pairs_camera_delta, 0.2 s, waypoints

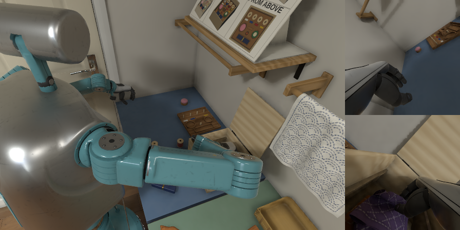R 245 193 927, 22 66 71, 91 -40 9, 9, tips 15 36 124, 21 59 125, 4 60 125. L -241 -81 1140, 11 65 75, -66 62 -43, 28, tips 15 -25 124, 21 -68 125, 4 -68 125. Base. Camera 807, 2 -75 -67

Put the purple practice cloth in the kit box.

R: position x=-2 y=-3 z=-4 rotation rx=+0.3 ry=+0.7 rz=-0.8 grip=+13 thumb thumb_x=+0 thumb_y=-9 thumb_z=+0 index index_x=+0 index_y=+7 index_z=+0 middle middle_x=+0 middle_y=+7 middle_z=+0 | L: grip=-1 thumb thumb_x=+0 thumb_y=+0 thumb_z=+0 index index_x=+0 index_y=+0 index_z=+0 middle middle_x=+0 middle_y=+0 middle_z=+0 | base forward=+0 left=+0 turn_left=+0.0
